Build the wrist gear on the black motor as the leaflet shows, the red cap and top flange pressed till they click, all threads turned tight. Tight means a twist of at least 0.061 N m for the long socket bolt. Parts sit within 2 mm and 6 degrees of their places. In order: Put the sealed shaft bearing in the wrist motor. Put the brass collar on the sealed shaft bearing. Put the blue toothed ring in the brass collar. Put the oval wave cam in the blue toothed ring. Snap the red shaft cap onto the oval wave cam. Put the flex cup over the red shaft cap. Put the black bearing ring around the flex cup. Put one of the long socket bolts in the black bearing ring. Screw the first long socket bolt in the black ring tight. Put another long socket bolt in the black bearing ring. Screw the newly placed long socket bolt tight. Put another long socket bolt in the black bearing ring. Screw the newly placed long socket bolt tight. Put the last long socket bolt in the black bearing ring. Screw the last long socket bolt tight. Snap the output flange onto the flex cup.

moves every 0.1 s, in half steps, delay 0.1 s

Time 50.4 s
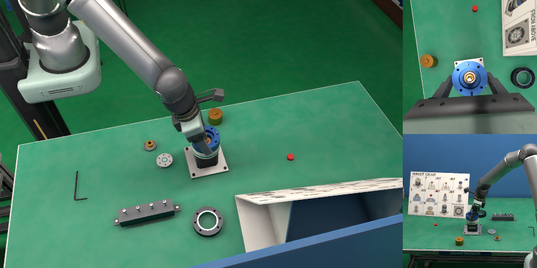C552 R502679386533594505517499402078e420567415

hold
R499502501500500500500
hold
hold
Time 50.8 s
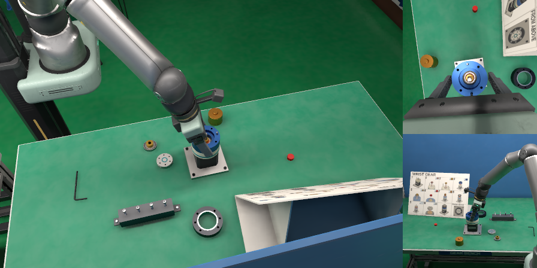C552 R502680386534594505517499402087e420568414

hold
R499470499
R497442500
R485440505
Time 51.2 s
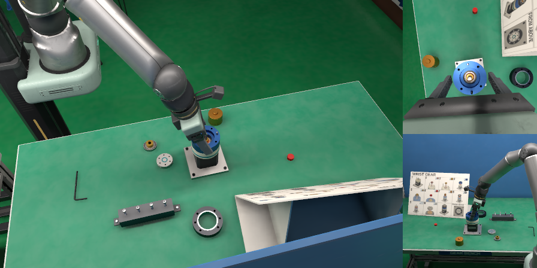C552 R502675385534594505517499402087e419566415

R469458509500502500460
R448488517500504500460
R429516526501504501460
R415532529501504501484
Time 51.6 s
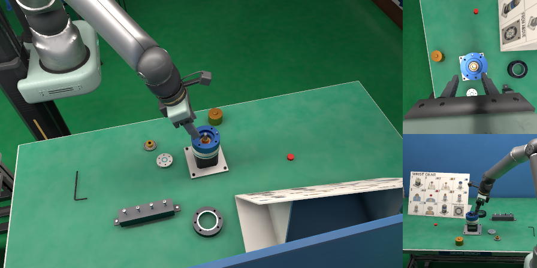C552 R493669389534594504515499401047e412559421

R409538529500504500500
R408542531500504500500
R408544531501504501500
R422550528501504501500
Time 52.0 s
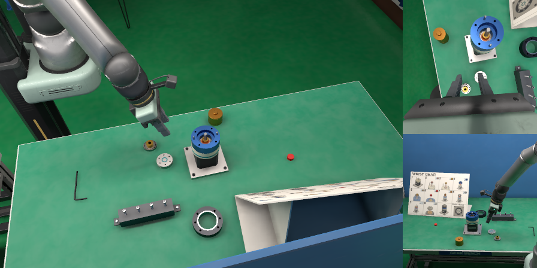C552 R473678395534594503512499401037e403555424

R440556520
R466554512
R483546506
R494528503
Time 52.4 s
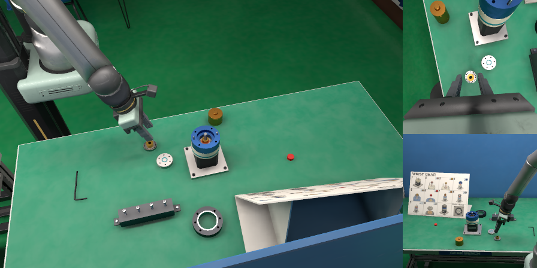C552 R462689399533594503511500401037e398557419

hold
hold
hold
hold
R500510497500506500500
